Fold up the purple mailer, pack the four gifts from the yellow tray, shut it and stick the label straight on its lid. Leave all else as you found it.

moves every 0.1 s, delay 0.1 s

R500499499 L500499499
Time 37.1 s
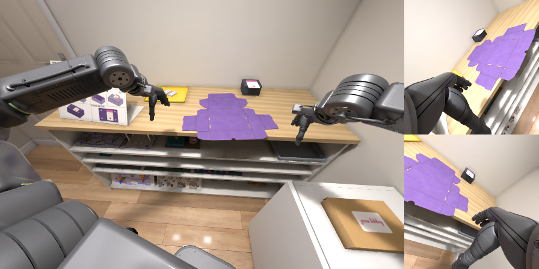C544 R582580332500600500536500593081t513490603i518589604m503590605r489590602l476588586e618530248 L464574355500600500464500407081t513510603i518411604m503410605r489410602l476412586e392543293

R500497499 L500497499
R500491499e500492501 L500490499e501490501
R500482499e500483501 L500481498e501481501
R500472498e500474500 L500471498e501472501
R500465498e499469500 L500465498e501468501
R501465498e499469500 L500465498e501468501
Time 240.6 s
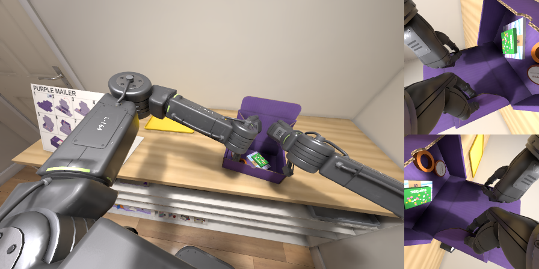C544 R576590340565553555436499577000t513531603i519541605m502541601r491536547l482535543e620572251 L544590351484553583402500481000t513469602i519459604m502459602r492465547l482465542e459546328

hold
R498499499499498500500t501523490i495483490m502495497 L500500497t500479491i496516491m502506496
R499500496499496500500t500509497i498493497m501498499 L497500495500504500500t500492497i498506497m501502499
R502500491499492500500t500499500i500501500m499500500 L492500493500507500500t500501500i500499500m500499500
R506500486499484499500t500499500m499501500 L486499492500516500500i500499500
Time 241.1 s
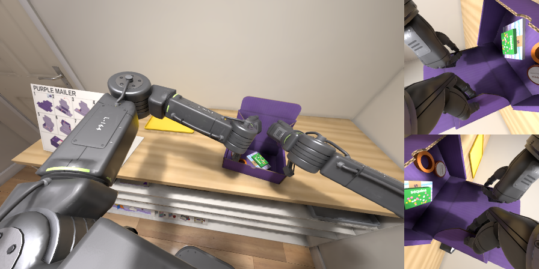C544 R576590339564553556435500576000t512530603i519541605m503541602r491536547l482535543e620572250 L544590351485553584402500482000t513470603i519458605m502459602r491464547l482465542e458545328

R510499482500475499500t500499500i500502500m499502500 L480499492500524500500t500501500i501498500m499498500
R514499481499468500500t500499500i500503500m499503500 L476499494499532500500t500501499i500497500m499497500
R517499481498464501500t501496500i501509500m499507501r500500501l500500501 L474499497498536501500t500504500i501491500m499493501r500500501l500500501e432494487
R519499485496464503500t501489500i501514500m501514502r500500503l501497503 L475499501495536501500t500511501i501485501m500487503r500500503l501502504
R520497489495467504500t501488501i501514501m502513503r500499503l500499503 L478499503493534502500t500512502m502487503r500501503l500501503
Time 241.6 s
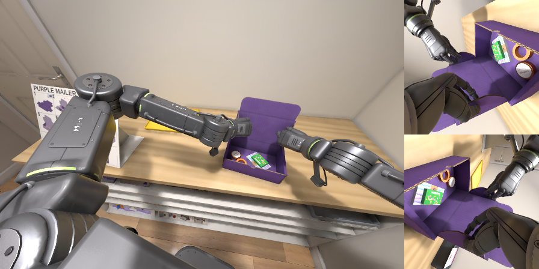C544 R580591334542554573412503548010t512525604i520547605m501547602r491536548l482535543e627568235 L538590349513554583401499516010t513475603i519452604m501453603r491464548l481465543e440545327

R519494491493473505500t500493500r500498505l501498503 L480498502491530502500t500508501m503491502r500501505l501502505
R516491490492478505500t500499500i500504500m502504501r500499503l500500504 L483496497489525503500t500501500i500497500m503495500
R509489480489483505500t500503501m502502501r500500503 L481491488488518504500t500497500m502498500r500500503l501501503
R502486469486487505500t500503501r500500502l500500503 L478486478486512506500i500499500
R493479470486498508500t500502500 L481486469482502504500r500500502l500500501e512432471
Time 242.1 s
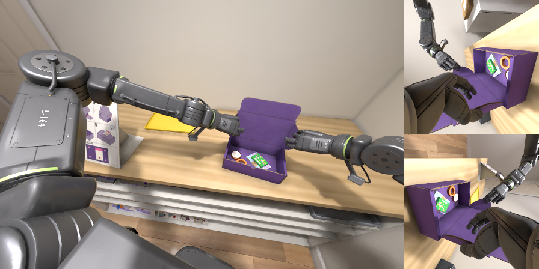C544 R585590329514564575402501517029t513518605i520559605m504559605r492535553l482533549e630558225 L532590347538564567413499550029t513482604i520441605m504441605r491465553l482468549e428533320

R483468483488511512500m501500500r500500501 L490488463476490500500m501499500l500500501e505462482
R476460499489524516500r500500501 L501494458471479496500e495499498
R471456510491531518500 L508497457469474493500r500501501e491525510
R469454515492535519500e494479529 L509499460468472492500
R468453516493536520500r500499501 L508499464468471491500
